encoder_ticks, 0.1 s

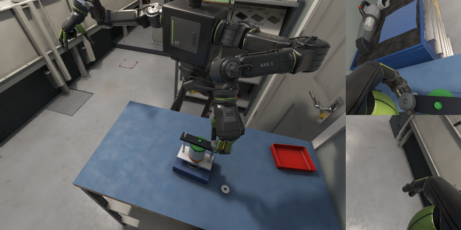R joints 63 68 -29 118 62 -108 53, 437 -375 271, -1 0 -100, 92 -39 -1, 96, tips 15 -12 123, 24 105 124, 6 106 125, -10 40 66, -21 39 60. L joints 114 64 -109 105 64 -85 85, 514 382 199, 0 -1 -100, -73 -68 1, 24, tips 15 -27 124, 24 -66 125, 6 -65 125, -10 -41 57, -22 -41 51. Torso joints 457. Base. Camera 829 422 639, -57 -37 -74, -57 82 2
2765,2821,1719,3393,2757,816,2655,96,15,-12,123,24,105,124,6,106,125,-10,40,66,-21,39,60,3345,2771,805,3241,2781,1080,3010,24,15,-27,124,24,-66,125,6,-65,125,-10,-41,57,-22,-41,51,457,0,0,2048

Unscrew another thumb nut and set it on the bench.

2765,2820,1719,3392,2756,816,2655,96,15,-12,123,23,106,124,6,106,125,-10,40,66,-21,38,60,3327,2660,799,3149,2822,908,3279,8,17,-44,119,23,-58,123,6,-58,122,-10,-42,57,-22,-42,51,457,0,0,2048
